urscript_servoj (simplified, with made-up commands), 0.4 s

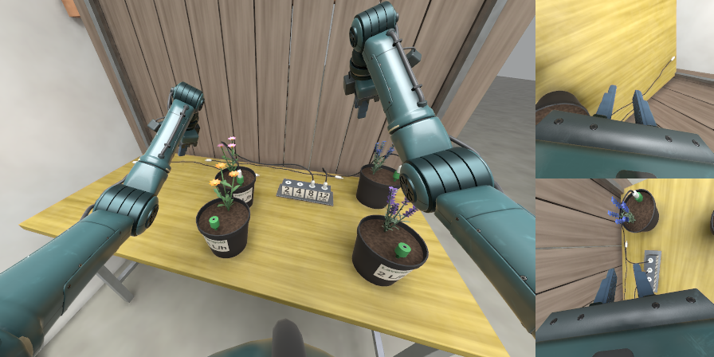R joints 89 3 -25 52 6 -109 -81, 674 -213 415, 50 -30 -81, -86 -7 -50, 30. L joints 71 14 -22 58 -5 -110 -50, 650 358 280, 26 50 -82, 63 56 54, 30. Torso joints 402. Base. Camera 116 7 547, 82 7 -57, 9 -100 0
right: servoj([1.5463, 0.0481, -0.4394, 0.9044, 0.0990, -1.9078, -1.4143])
right: rq_move(185)
left: servoj([1.2422, 0.2507, -0.3789, 1.0207, -0.0796, -1.9155, -0.8652])
left: rq_move(185)
set_torso([0.402])
set_base([0.000, 0.000, 0.0000])

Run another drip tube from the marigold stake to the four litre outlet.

set_base([0.012, 0.040, -0.0171])
